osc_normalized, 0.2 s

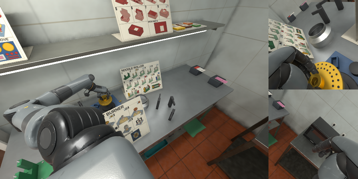R 511 -329 586, 0 0 -100, 100 0 0, 96, tips 17 -13 122, 29 106 123, 6 107 125, -18 107 121. L 232 670 142, 1 -1 -100, -99 17 -1, 23, tips 17 -26 123, 25 -67 125, 6 -65 124, -14 -43 56. Base. Head 54 43. Camera 99 68 768, 43 60 -68, 81 -58 0

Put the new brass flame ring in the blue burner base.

[0.000, 0.000, 0.000, 0.000, 0.000, 0.000, -1.00, 0.000, 0.000, 0.000, 0.000, 0.000, 0.000, 0.000, 0.000, 0.000, 0.000, 0.000, 0.000, 0.004, -0.002, -0.040, -0.031, 0.031, 0.000, 0.82, 0.000, 0.000, 0.000, 0.000, 0.000, 0.000, 0.000, 0.000, 0.000, 0.000, 0.000, 0.000, 0.000, 0.000, 0.000, 0.000, 0.000]
